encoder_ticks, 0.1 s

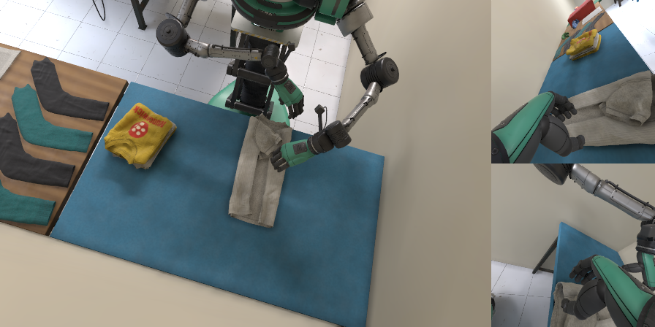R joints 75 15 -80 112 54 -65 28, 353 169 122, 2 5 -100, 38 92 5, 42, tips 15 18 124, 21 75 126, 4 75 126, -13 76 122, -28 77 109. L joints 60 50 -47 87 91 -70 -40, 562 201 120, 3 -4 -100, -43 90 -5, 42, tips 15 -18 124, 21 -75 125, 4 -75 125, -13 -76 122, -27 -78 109. Torso joints 245. Base. Camera 970 89 1031, -36 -1 -93, -27 96 9
2901,2216,1132,3319,2657,1308,2367,42,15,18,124,21,75,126,4,75,126,-13,76,122,-28,77,109,2736,2611,1515,3040,3080,1255,1588,42,15,-18,124,21,-75,125,4,-75,125,-13,-76,122,-27,-78,109,245,0,0,2048

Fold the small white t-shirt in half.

2895,2239,1136,3351,2627,1302,2403,42,15,19,125,21,75,126,4,75,126,-13,75,122,-28,78,109,2708,2650,1528,3088,3081,1285,1627,42,15,-18,124,21,-76,125,4,-75,125,-13,-76,122,-27,-78,109,245,0,0,2048
